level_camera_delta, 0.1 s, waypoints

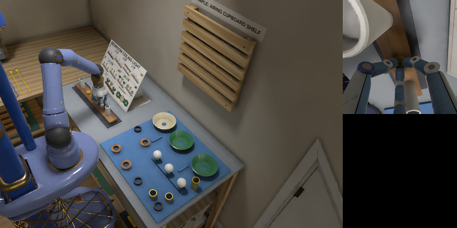R -334 1143 1209, 0 100 0, 99 0 -14, 11, tips 0 -13 145, 12 7 146, -12 7 145. Base. Camera 1200, 6 70 71, 100 -8 0

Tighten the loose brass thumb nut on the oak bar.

R499512500499522500489t500508496i485492492m513493493 B499499500
